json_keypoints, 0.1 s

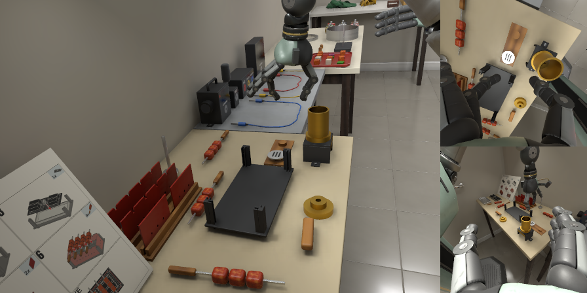R 364 -246 314, 22 96 -16, 97 -22 2, 126, tips 0 -75 145, 23 74 147, 0 74 147, -23 74 147. L 535 38 196, 14 1 -99, -76 -64 -11, 51, tips 0 38 145, 23 -101 131, 0 -31 147, -23 -101 130. Base. Camera 28 764 515, 66 -60 -46, -71 -69 -12
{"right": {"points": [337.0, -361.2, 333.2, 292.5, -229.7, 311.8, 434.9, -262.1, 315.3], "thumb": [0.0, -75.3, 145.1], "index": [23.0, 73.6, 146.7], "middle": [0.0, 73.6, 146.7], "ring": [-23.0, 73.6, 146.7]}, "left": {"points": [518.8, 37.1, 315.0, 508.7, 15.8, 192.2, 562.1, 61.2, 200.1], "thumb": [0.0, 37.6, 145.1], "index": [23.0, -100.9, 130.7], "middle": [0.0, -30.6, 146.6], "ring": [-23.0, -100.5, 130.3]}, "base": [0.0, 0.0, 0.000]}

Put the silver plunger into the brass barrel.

{"right": {"points": [338.6, -360.4, 333.2, 294.0, -229.0, 311.6, 436.5, -261.3, 315.1]}, "left": {"points": [551.2, 83.1, 310.8, 558.0, 64.7, 189.4, 592.4, 105.4, 197.0], "thumb": [0.0, 25.6, 145.1], "index": [23.0, -102.2, 129.5], "middle": [0.0, -25.6, 146.6], "ring": [-23.0, -102.5, 128.5]}, "base": [-0.1, 0.0, 0.000]}
